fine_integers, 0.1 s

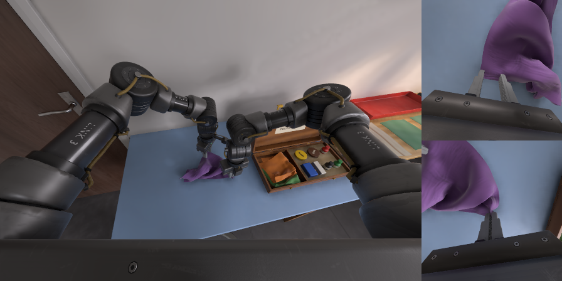R 408 -95 37, 0 0 -100, 35 -94 0, 3. L 531 18 29, 0 0 -100, -87 49 0, 33. Base. Head 0 52. Camera 126 0 646, 62 0 -78, 0 -100 0
40777,-9490,3675,-30883,-5556,31,252,53096,1767,2882,-15877,27073,-19,3299,0,0,0,-15,9013

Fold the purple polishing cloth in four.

40773,-9488,3680,-30884,-5544,30,154,53113,1761,2564,-15877,27073,-13,3299,0,0,-2,-1,9010
